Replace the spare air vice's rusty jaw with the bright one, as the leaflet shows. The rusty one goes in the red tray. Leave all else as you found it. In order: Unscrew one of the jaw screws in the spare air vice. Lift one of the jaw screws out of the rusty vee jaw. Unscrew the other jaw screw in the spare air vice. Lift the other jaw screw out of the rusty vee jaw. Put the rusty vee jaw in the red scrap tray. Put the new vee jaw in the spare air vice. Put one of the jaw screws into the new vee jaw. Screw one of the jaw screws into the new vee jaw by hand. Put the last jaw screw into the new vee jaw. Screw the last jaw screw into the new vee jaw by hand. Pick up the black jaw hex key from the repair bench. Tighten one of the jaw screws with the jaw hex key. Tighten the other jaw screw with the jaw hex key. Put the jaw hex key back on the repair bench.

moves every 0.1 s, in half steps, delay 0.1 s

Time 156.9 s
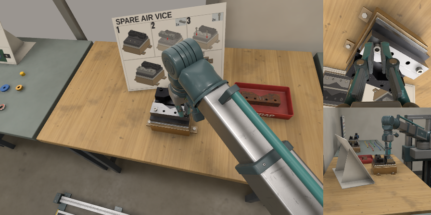C557 R501626326500600500404500470010e514576306

R501502498498638499500
R501502498498636499500
R501502498500636500500
R501502498500636500500
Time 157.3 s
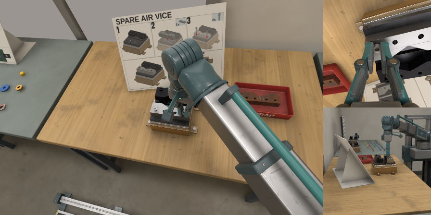C557 R501626326500600500414500551010e514576306

R501502498500636500500
R501502498500636500500
R501502498500636500500
R500502500500636500500
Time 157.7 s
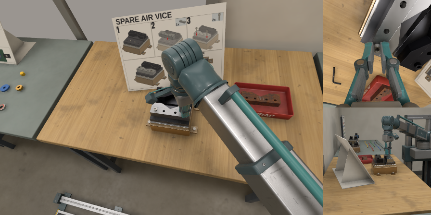C557 R501626326500600500479500598010e514576306

R500502500500630500500
R500502500500592500500
hold
hold
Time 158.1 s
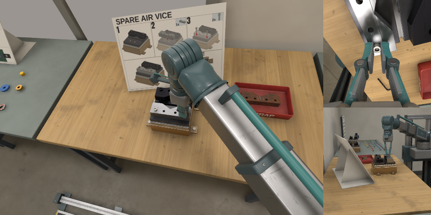C557 R501626326500600500552500586010e514576306

hold
hold
R500502500500502500510
R500502500500498500500
R500502500500462500500
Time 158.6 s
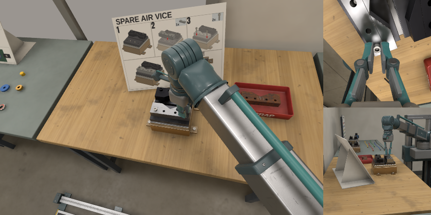C557 R501626326500600500557500582010e514576306

R500502500500418500500
R500500500500386500500
R500498500500374500500
R500500500500372500500
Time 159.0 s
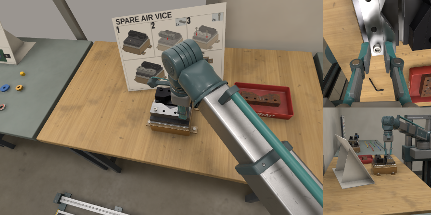C557 R501627326500600500523500597021e514576306

R500500500500372500500
R500500500500372500500
R500500500500372500500
R500500500500372500500
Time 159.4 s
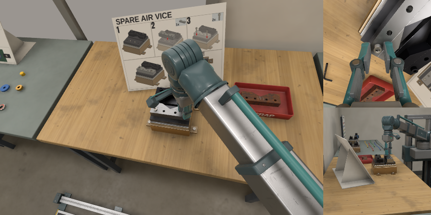C557 R501627326500600500448500585021e514576305

R500500500500372500500
R500500500500372500500
R500500500500372500500
R500500500500372500500
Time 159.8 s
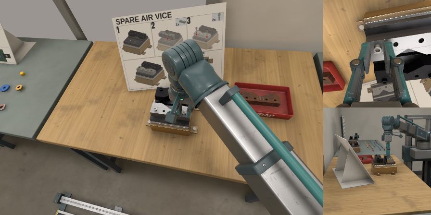C557 R501627326500600500403500524021e515576305

R500500500500372500500
R500500500500372500500
R500500500501372498500
R500500500501372498500
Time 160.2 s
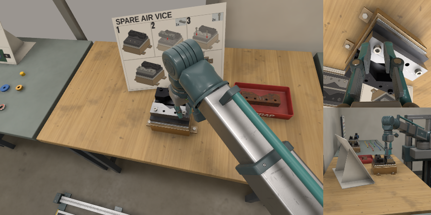C557 R501627326500600500419500441021e515576305

R500500500500372500500
R500500500500372500500
R500500500500372500500
R500500500500372500500
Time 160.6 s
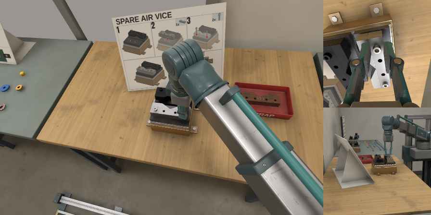C557 R501626326500600500474500403021e515576305

R500500500500372500500
R500500500500372500500
R500500500500372500500
R500500500500372500500
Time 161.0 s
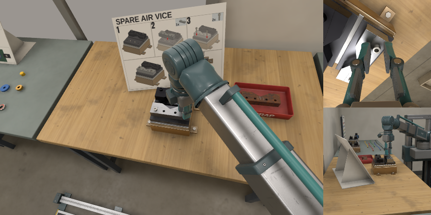C557 R501626326500600500549500413021e515576306

R500500500500372500500
R500500500500372500500
R500500500500380500479
R500500500500420500500
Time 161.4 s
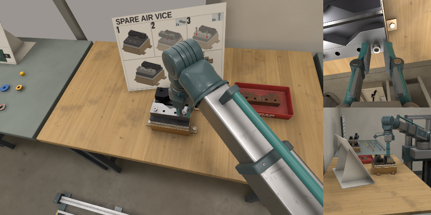C557 R501626326500600500596500473021e515576306

R500500500500470500500
R500500500500538500500
R500502500500592500500
R502502501500624500500
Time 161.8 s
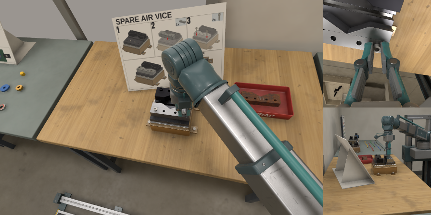C557 R501626326500600500600500500011e514576306

R502502501500634500500
R502502501500636500500
R502502501501636498500
R502502501501638498500
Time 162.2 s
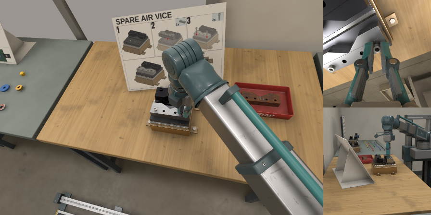C557 R501626326499600500572500430010e515576306

R502502501501638498500
R503502499500638500500
R503502499500636500500
R503502499500636500500
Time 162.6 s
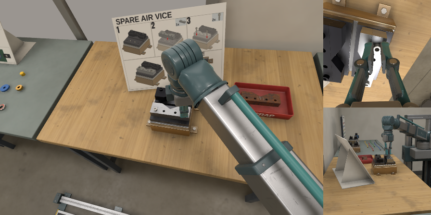C557 R501626326500600501486501401010e514576305

R503502499498636499500
R503502499498636499500
R503502499498636499500
R503502499500638500500
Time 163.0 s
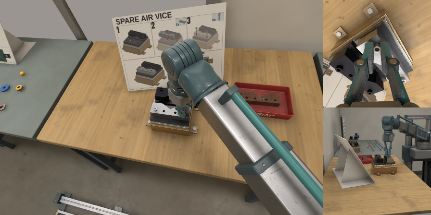C557 R501626326500600500424500435010e514576306

R501502498500638500500
R501502498500636500500
R501502498500636500500
R501502498500636500500
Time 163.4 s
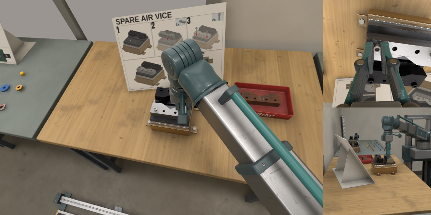C557 R501627326500600500402500522010e514576306

R501502498500636500500
R501502498500636500500
R501502498500636500500
R501502498500638500500
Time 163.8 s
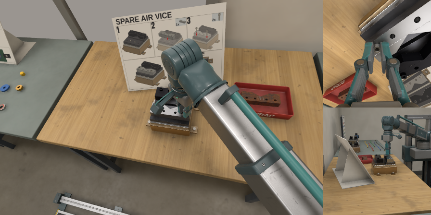C557 R501627326500600500450500586010e514576306

R501502498500638500500
R500502500500636500500
R500502500500628500500
R500502500500590500500
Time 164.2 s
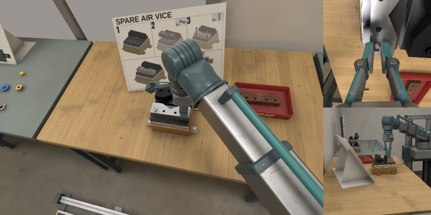C557 R501627326500600500520500598010e514576306

hold
R500502500500514500500
hold
hold
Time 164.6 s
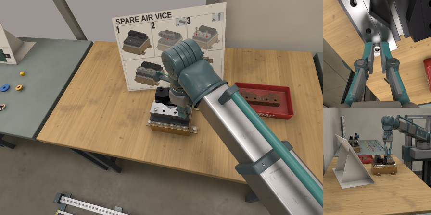C557 R501627326500600500557500582010e514576306

R500502500500502500510
R500502500500498500500
R500502500500462500500
R500500500500418500500
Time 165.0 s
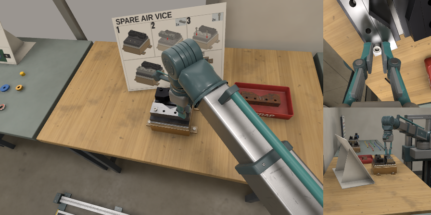C557 R501627326500600500557500582019e514576306

R500498500500386500500
R500500500500374500500
R499500502500372500500
R500500500499372502500
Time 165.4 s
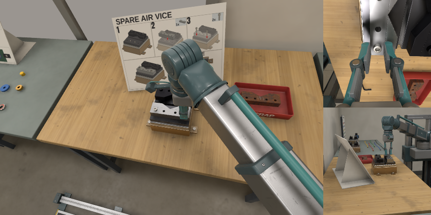C557 R501627326501600500504500600021e514576306

R500500500499372502500
R500500500500372500500
R500500500500372500500
R500500500500372500500
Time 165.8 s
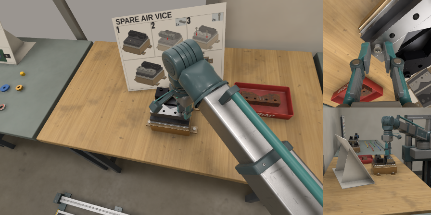C557 R501627326500600500432500574021e515576306

R500500500500372500500
R500500500500372500500
R500500500500372500500
R500500500500372500500
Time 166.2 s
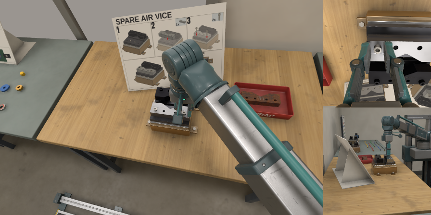C557 R501627326500600500400500505021e514576306

R500500500500372500500
R500500500500372500500
R500500500500372500500
R500500500500372500500
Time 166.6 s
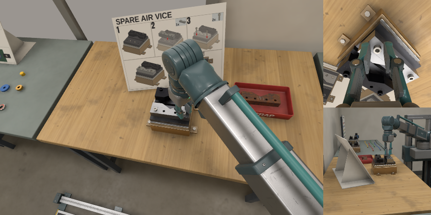C557 R501627326500600500425500434021e515576306

R500500500500372500500
R500500500500372500500
R500500500500372500500
R500500500500372500500
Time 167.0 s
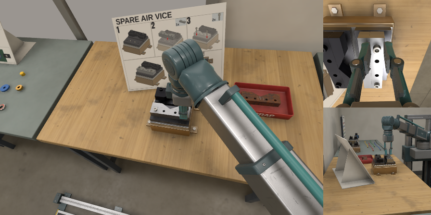C557 R501627326500600500503500400021e515576306

R500500500500372500500
R500500500500372500500
R500500500500372500500
R500500500500372500500
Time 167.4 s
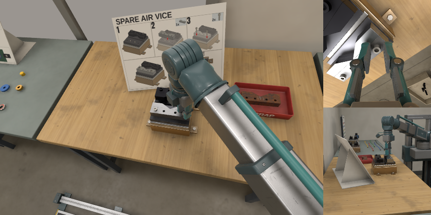C557 R501627326500600500565500424021e514576306

R500500500500372500500
R500500500500380500479
R500500500500420500500
R500500500500470500500
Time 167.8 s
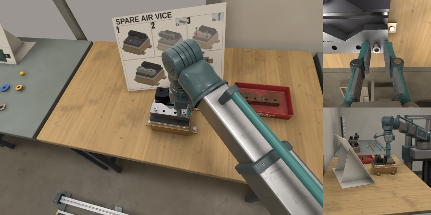C557 R501627326500600500600500491021e514576306

R500500500500538500500
R500502500500592500500
R500502500500624500500
R500502500500634500500
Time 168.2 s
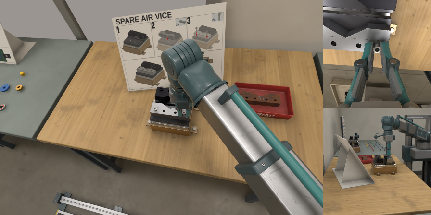C557 R501627326500600500599500484011e514576306

R502502501500636500500
R502502501500636500500
R502502501500636500500
R502502501500636500500
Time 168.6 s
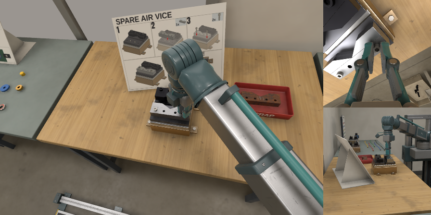C557 R501627326500600500556500417010e514576306

R503502499500638500500
R503502499500638500500
R503502499500636500500
R503502499498636499500
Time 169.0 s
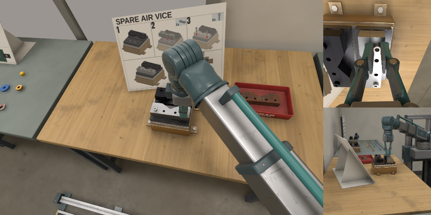C557 R501627326499600500476500403010e515576306

R503502499498636499500
R503502499498636499500
R501502498498636499500
R501502498498636499500
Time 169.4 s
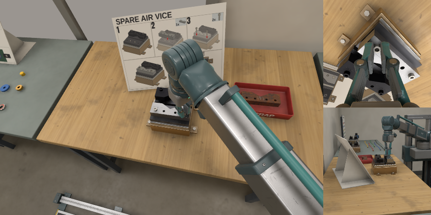C557 R501627326499600500413500451010e515576306

R501502498498638499500
R501502498500638500500
R501502498500636500500
R501502498500636500500
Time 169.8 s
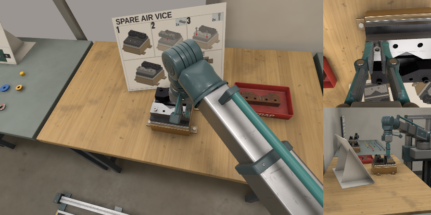C557 R501627326500600500405500532010e514576306

R501502498498636499500
R501502498498636499500
R501502498500636500500
R501502498500632500500
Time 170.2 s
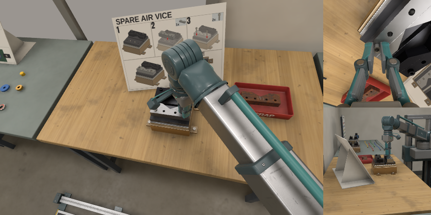C557 R501627326500600500459500591010e514576306

R500500500500486500500
hold
hold
hold
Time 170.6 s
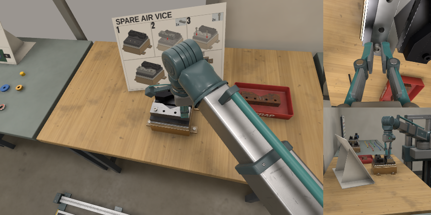C557 R501627326500600500486500599011e514576306

hold
R500500500500500500510
hold
hold
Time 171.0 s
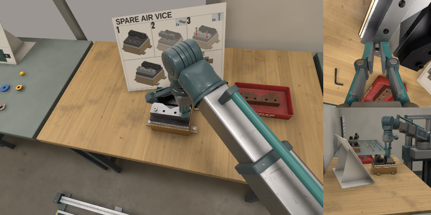C557 R501627326500600500472500596010e514576306

hold
hold
hold
hold
R500488500
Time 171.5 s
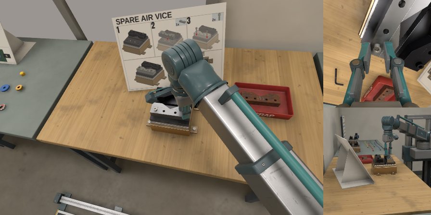C557 R501627326500600500472500596021e514576306

R500472500
R500454500
R500444500
R500446500
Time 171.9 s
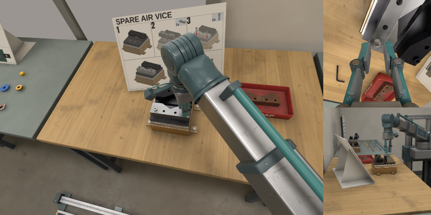C557 R501622326500600500472500596021e514573306

R500456500
R500474500
hold
hold
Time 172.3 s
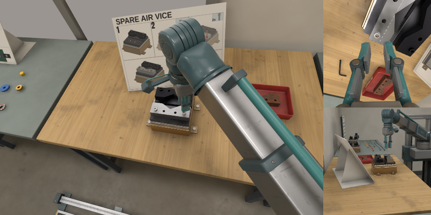C557 R501614326500600500472500596021e514565306

hold
hold
B492500500
B478500500
B461500500
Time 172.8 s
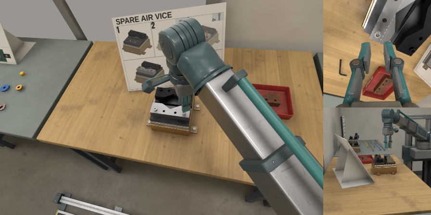C557 R502615326501600500472500596021e515565306

B449499500
B445499500
B448499500
B457499500
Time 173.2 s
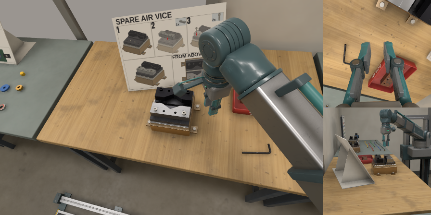C557 R524614321500600500472500596021e533565302

B472500501
B489500500
hold
hold
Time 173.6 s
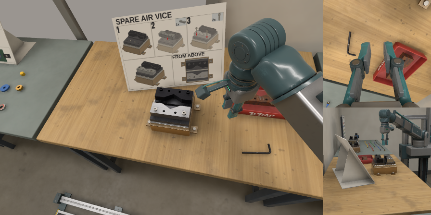C557 R533614319500600500472500596021e546565299

hold
R501498498
hold
hold
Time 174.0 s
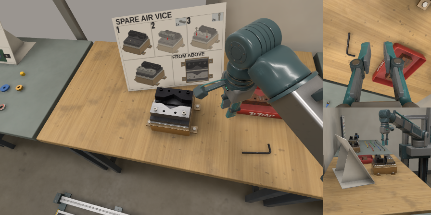C557 R533614319500600500472500596021e546565299

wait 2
R501502498500498500524
R509506496502482501500
R519512490504462502500
R532520481506432501500
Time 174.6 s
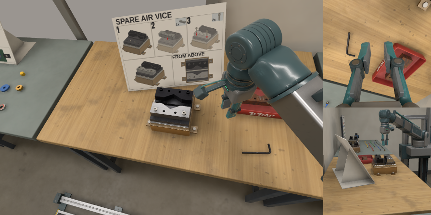C557 R533615319500600500469500595024e546565299

R543528473508410502500
R553534467509392500500
R559536465512382499500
R559538463513376497500
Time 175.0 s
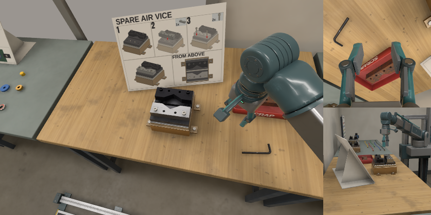C557 R540619315498600504429496570045e554570292

R559538463515376497500
R559538465516376495500
R559538465518376491500
R559538463517376489500
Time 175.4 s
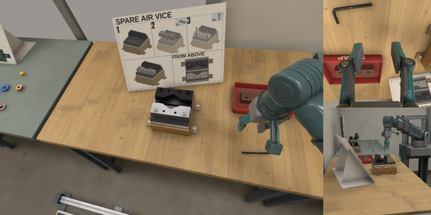C557 R550626308494599510400494502045e566576282

R559538463518376487500
R559538463519376485500
R559536465520378483500
R556534466520384483500
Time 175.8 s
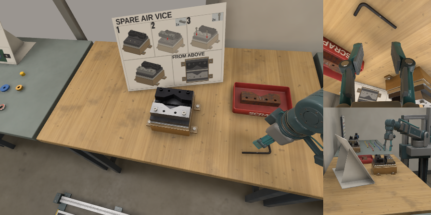C557 R561633302492598516426505433045e577583271

R551532470519396485500
R540526475515416488500
R530518482513440489500
R516510490508466493500
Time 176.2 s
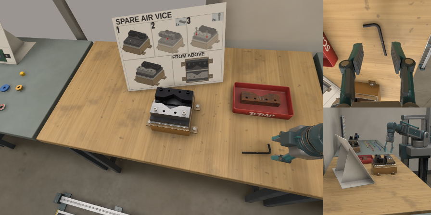C557 R570638296489597521482518403045e586589262

hold
hold
hold
R488506505493500496476
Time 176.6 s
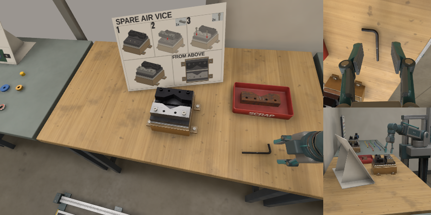C557 R572640295488597522497522403045e588590260

R475516510484502492500
R458526516473502486500
R449536521468504483500
R454544519472504485500
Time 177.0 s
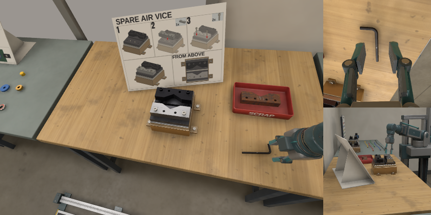C557 R567643297494599512497512401026e580592270

R465550516479504489500
R481546506488502494500
R492538503
R498526499
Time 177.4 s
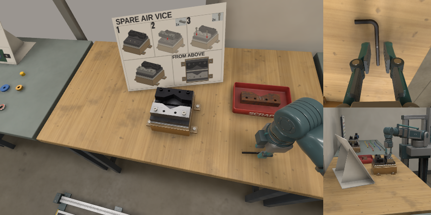C557 R562650299500600500496500400021e573597277

R500520500
hold
hold
R500504500500500500490
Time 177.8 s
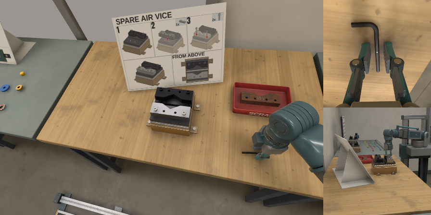C557 R561654299500600500496500400021e573600277

R500504500500500500490
R500504500500500500490
R500504500500500500481
hold
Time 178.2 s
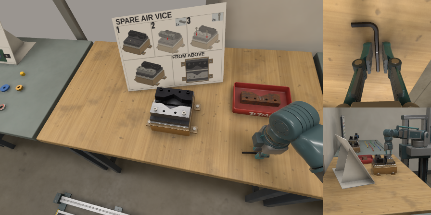C557 R561654299500600500496500400011e573600277

hold
hold
hold
hold
